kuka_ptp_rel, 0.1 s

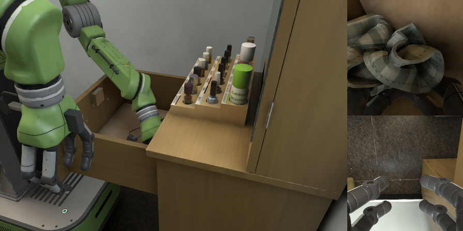R joints 24 -12 60 66 118 150 4, 452 -358 213, 0 -1 -100, 0 100 -1, 37, tips 19 -27 147, 18 27 147, -18 26 147, -18 -27 146. L joints -31 10 8 55 20 -31 -60, 567 -125 24, 58 -47 -67, 17 87 -47, 0, tips 16 4 147, 18 -9 147, -18 -7 146, -18 2 147. Torso joints 624. Base. Camera 723 -615 564, -24 78 -57, 95 30 1

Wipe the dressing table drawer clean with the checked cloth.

R: PTP_REL {A1 -0.02, A2 -0.04, A3 0.05, A4 0.01, A5 -0.04, A6 0.03, A7 -0.01}
R: GRIP(37.5)
L: PTP_REL {A1 0.02, A2 -0.04, A3 0.04, A4 0.01, A5 0.06, A6 -0.01, A7 -0.06}
